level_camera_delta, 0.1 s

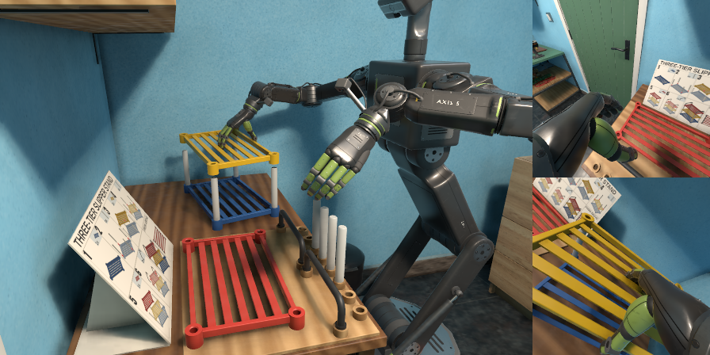R -110 363 1384, -1 100 -1, -90 -1 -44, 96, tips 16 -20 119, 22 116 118, 4 113 122, -12 115 117, -28 102 104. L 101 271 742, -51 82 25, 44 0 90, 76, tips 15 -1 125, 21 -92 125, 4 -92 126, -13 -92 122, -27 -94 107. Base. Camera 591, -1 34 94, 100 2 0

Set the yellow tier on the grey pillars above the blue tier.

R499513500495499499500t495524505i500475507m501486502r500491503l501498501 L500500501500500500499t501499500i500500500m500500500r500500500l500500500 B500500500
